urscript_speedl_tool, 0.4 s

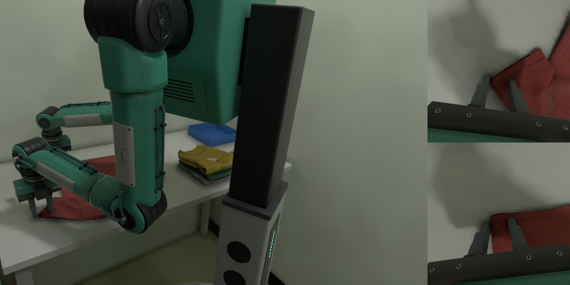R -567 588 1041, -7 99 11, 75 -2 66, 32. L -473 588 760, -4 100 9, 76 -2 65, 32. Base. Camera 603, 3 38 92, 100 -9 0

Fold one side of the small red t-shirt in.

speedl(in_tool([-0.001, 0.011, 0.003, -0.01, 0.00, 0.00]), a=5) # right
rq_move(203) # right
speedl(in_tool([-0.001, 0.009, 0.000, 0.01, 0.01, 0.00]), a=5) # left
rq_move(204) # left
set_base([0.000, 0.000, 0.000])
